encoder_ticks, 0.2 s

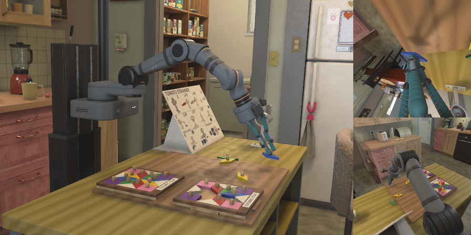R joints -3 13 58 66 19 36 33, 831 -24 906, 49 16 -86, -82 -25 -52, 13. Torso joints 759. Base. Camera 1115 -1438 1256, -42 89 -17, 90 43 3
2015,2190,2707,2796,2259,2461,2422,13,759,0,0,2048

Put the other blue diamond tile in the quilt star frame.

2061,2163,2696,2810,2303,2524,2251,0,759,0,0,2048
